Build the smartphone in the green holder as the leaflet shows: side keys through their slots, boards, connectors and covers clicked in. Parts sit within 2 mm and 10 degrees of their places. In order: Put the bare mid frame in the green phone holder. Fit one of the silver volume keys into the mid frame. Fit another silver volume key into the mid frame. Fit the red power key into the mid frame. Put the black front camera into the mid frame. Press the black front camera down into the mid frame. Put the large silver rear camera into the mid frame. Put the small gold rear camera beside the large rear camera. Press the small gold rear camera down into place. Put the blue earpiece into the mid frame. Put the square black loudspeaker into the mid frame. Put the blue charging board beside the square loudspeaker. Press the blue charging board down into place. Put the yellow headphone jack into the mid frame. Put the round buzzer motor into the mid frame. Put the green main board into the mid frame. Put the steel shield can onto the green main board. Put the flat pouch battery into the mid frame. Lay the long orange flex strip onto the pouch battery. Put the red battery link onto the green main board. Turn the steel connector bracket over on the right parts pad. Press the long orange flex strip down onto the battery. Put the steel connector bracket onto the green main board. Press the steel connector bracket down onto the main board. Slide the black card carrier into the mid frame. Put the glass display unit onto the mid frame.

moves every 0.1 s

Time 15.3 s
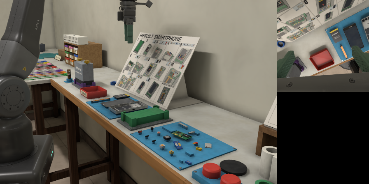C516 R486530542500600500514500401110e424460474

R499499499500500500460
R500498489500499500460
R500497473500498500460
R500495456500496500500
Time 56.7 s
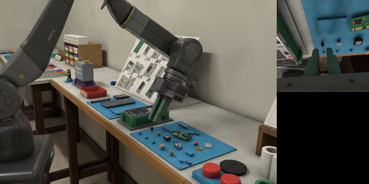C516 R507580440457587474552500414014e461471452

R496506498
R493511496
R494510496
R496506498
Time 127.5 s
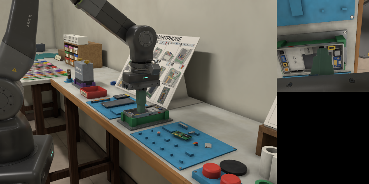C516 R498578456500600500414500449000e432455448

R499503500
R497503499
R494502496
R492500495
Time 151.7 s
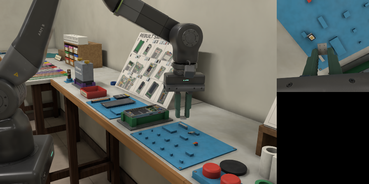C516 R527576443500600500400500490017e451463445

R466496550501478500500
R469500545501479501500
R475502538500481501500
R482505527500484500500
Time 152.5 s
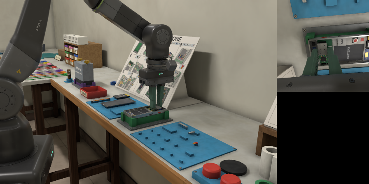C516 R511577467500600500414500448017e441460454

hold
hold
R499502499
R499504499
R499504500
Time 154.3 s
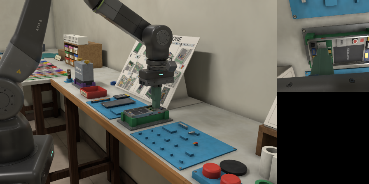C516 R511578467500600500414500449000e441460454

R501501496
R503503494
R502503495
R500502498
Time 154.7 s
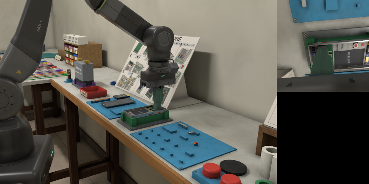C516 R512579465500600500414500448000e443460453

R499501499
hold
hold
R499504500
R499508500
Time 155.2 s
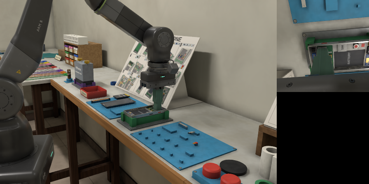C516 R512579465500600500414500448000e443461453

R499510500
R499513499
R499514499
R499513499
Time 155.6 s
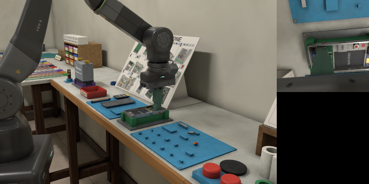C516 R512579465501600500414501448000e443461454

R499507500
R499502500
R499501500
hold
hold
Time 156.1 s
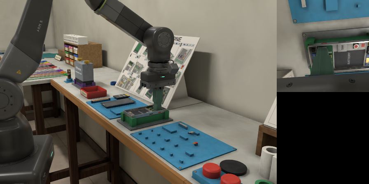C516 R512579465500600500414500448000e443461453

R499496499
R498492501
R493488510
R487487522500500500540
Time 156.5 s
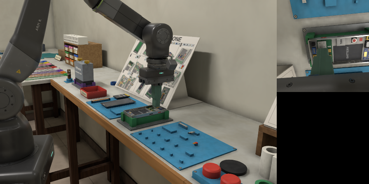C516 R510576468500600500414500449000e441460453

R480490536500500500540
R474494546500500500540
R471498550500500500540
R470500551501500500538
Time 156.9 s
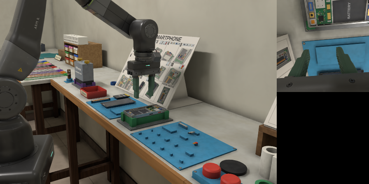C516 R500574488500600499414500449061e434458459

R470502551501500500500
R471503551
R471505551
R472506550
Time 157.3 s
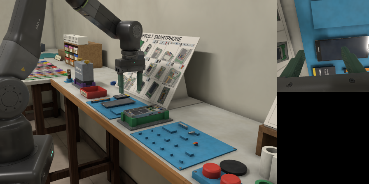C516 R487576511500600500414500449070e429459467

R475507544
R478508537
R484508527
R490509517
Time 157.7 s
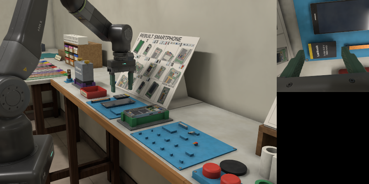C516 R479579525500600500414500449070e427461476

R496505508
R498501502
hold
hold
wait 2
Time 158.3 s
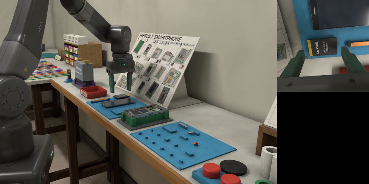C516 R478580527500600500414500449070e427462478

hold
R501499498
hold
R500500499
hold
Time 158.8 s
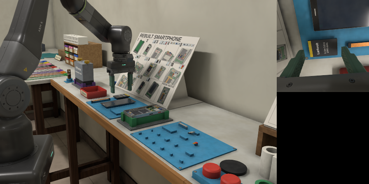C516 R478580527500600500414500449070e427462478

hold
R499506499
R499513499
R500512499
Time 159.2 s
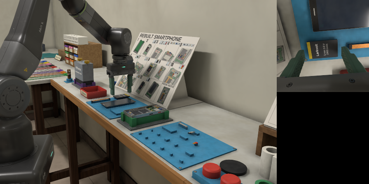C516 R478583527500600500414500449070e428463479

R500506499
R499502499
R499501499
hold
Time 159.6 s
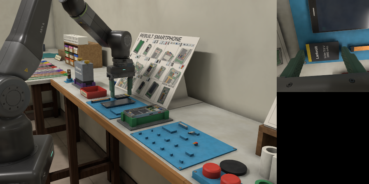C516 R478585527500600500414500449070e428464480

hold
R500499499500500500488
hold
hold
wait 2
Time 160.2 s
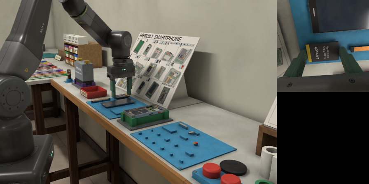C516 R478585527500600500414500449060e429464480

hold
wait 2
R499495499
R500489498
R503483490
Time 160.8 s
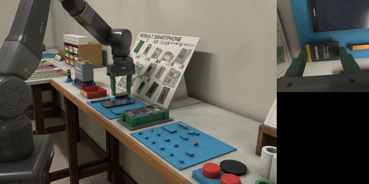C516 R479582526500600500414500449060e428463479

R506481479
R510482464
R514485452
R517489445
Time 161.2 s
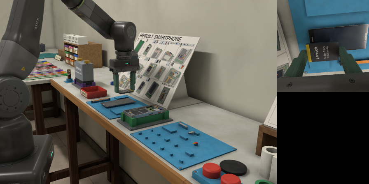C516 R484576509500600500414500449060e426458468

R517492444
R517494444
R517495444
R517498444
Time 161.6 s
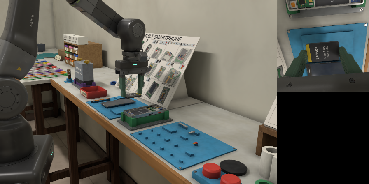C516 R490573488500600501414500449060e426455457

R516500445
R514503451
R513504460
R509507472
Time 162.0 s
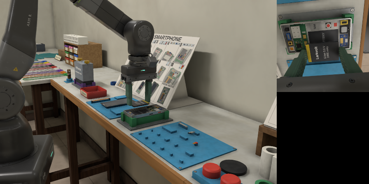C516 R497575466500600501414500449060e429455450

R505508482
R502505491
hold
hold
hold
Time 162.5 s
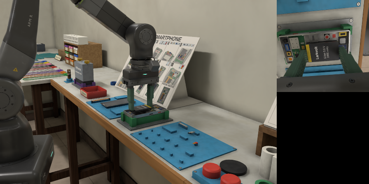C516 R498577463500600500414500449060e431455450

hold
hold
R499500501
hold
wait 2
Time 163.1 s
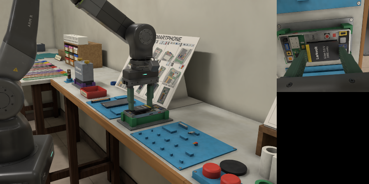C516 R498577463500600500414500449060e431455450

R500501499497500498500
R500503499495500497500
R499503500
R499503500499500499500
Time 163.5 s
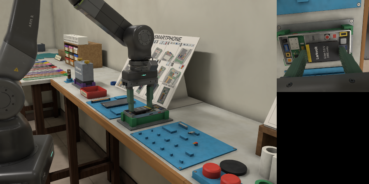C516 R498578463502600495414500449060e431456451

R499502500
R499500501
R499501501502500501500
R499502500504500502500
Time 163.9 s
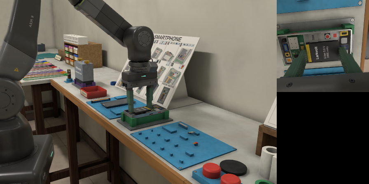C516 R498579464502600497414500449060e432456451

R499502499504500502500
R499501500502500501504
hold
hold
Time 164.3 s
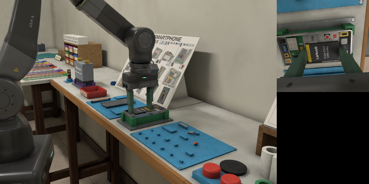C516 R498580463500600500414500449062e433456451

hold
R500499500
R500496500
R499493499
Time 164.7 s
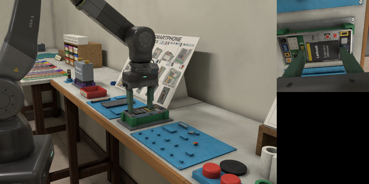C516 R498579464500600500414500449064e432456451

R499494499
hold
hold
R500500500500500500466
hold
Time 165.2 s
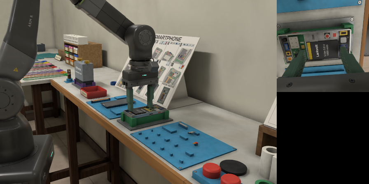C516 R498578464500600500414500449064e432456450

hold
hold
hold
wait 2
R499501498
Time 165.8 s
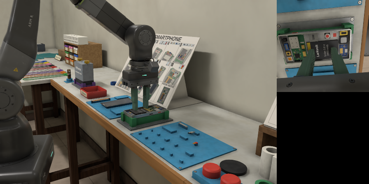C516 R498578464500600500414500449030e432456450

R499503497
R499504498
R500504500
hold
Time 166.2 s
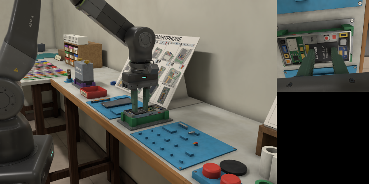C516 R498579463500600500414500449030e433456451

R501500501
hold
hold
hold
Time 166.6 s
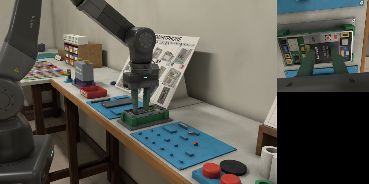C516 R498580463500600500414500449030e433456451

R499500499
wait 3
R499502500
R499503500
R499505500
R499507500
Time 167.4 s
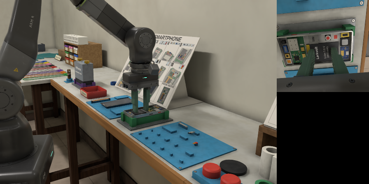C516 R498580463501600500414500449030e433456451

hold
hold
R499504500
R499502500
R499501500
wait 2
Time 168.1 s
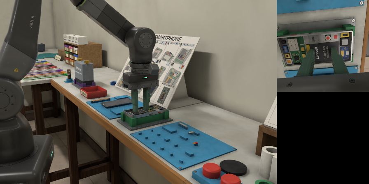C516 R498580463500600500414500449030e433456451

R499496500
R498491501
R491487511
R481487523500500500540
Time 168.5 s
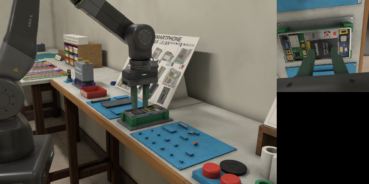C516 R497577465500600500414500449030e430455450

R470491536500500500540
R463496546500500500540
R459500550500500500540
R459502551501500500540
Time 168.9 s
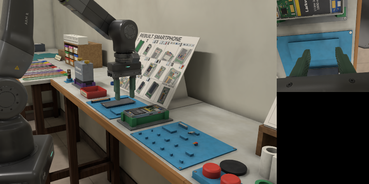C516 R482574484501600499414500449058e421453453

R459505550501500501534
R460507549
R463508546
R468509540
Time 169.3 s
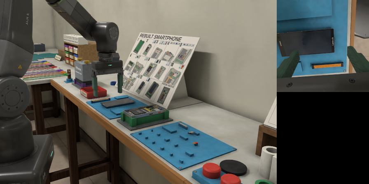C516 R465577505500600499414500449092e416454461

R476510530
R485510519
R493506509
hold
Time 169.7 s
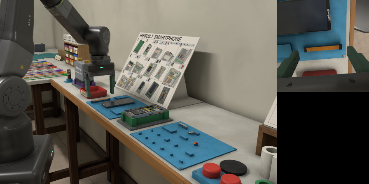C516 R458581514500600499414500449092e415455467

hold
R500500499
hold
hold
R500500498
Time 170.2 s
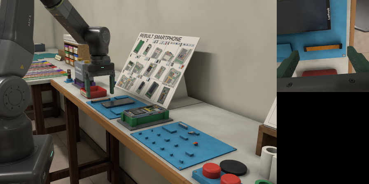C516 R458581514500600500414500449092e415455467

hold
hold
hold
R501507499
R501513498
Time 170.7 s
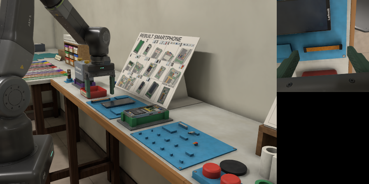C516 R458582514500600500414500449092e416456468

R501512498
R500506499
R499503499
hold
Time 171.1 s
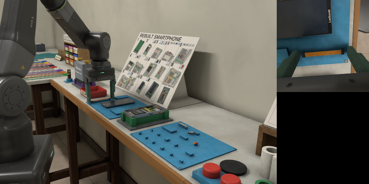C516 R458586514500600500414500449092e417457470

hold
R500499500500500500488
hold
hold
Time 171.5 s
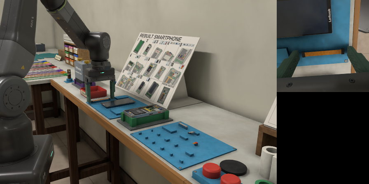C516 R458586514500600500414500449092e417457470

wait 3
R500500499
hold
hold
R500495499
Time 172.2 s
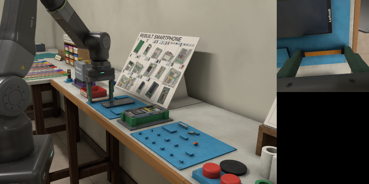C516 R458586514500600500414500449082e417457470

R501489497
R508483489
R517480479
R527482465
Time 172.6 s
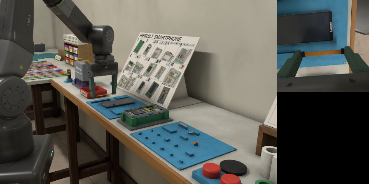C516 R463578508500600500414500449082e416455464

R535485455
R540489449
R541493448
R541496448
